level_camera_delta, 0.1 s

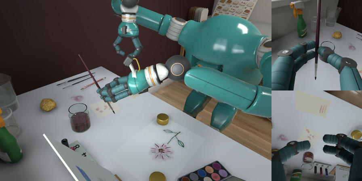R -35 326 784, -5 99 -12, 92 0 -39, 22, tips 0 -20 130, 12 19 130, -12 19 131. L -95 322 489, -91 40 8, 9 0 100, 1, tips 0 10 145, 12 -9 147, -12 -9 146. Base. Camera 536, 1 54 84, 100 -1 0

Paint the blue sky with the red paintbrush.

R500500500500500500501t500500500i500500500m500500500 L543511477500499495499t500486494i500512495m500512494 B500500500
